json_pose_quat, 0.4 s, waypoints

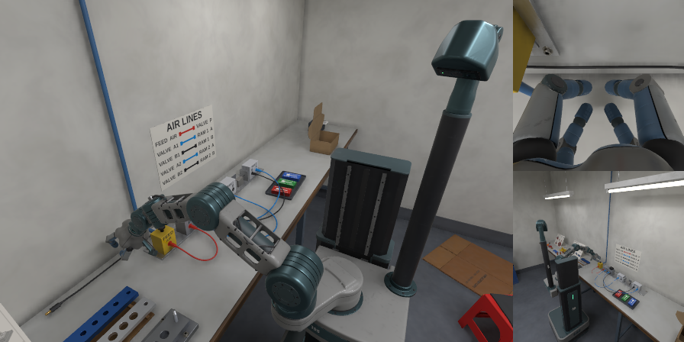R 226 -738 94, 1 -66 -75, 72 -52 47, 34, tips 0 -26 157, 27 0 158, 0 27 158, -27 0 158. Base. Camera 662 88 822, -76 -45 -47, -50 87 -1
{"arm": {"position": [0.226, -0.738, 0.094], "rotation": [0.328, 0.861, 0.366, -0.133], "gripper": 0.034, "thumb": [0.000, -0.026, 0.157], "index": [0.027, 0.000, 0.158], "middle": [0.000, 0.027, 0.158], "ring": [-0.027, 0.000, 0.158]}, "base": [0.000, 0.000, 0.000]}

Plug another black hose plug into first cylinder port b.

{"arm": {"position": [0.233, -0.756, 0.092], "rotation": [0.332, 0.859, 0.365, -0.134], "index": [0.026, 0.000, 0.158]}}
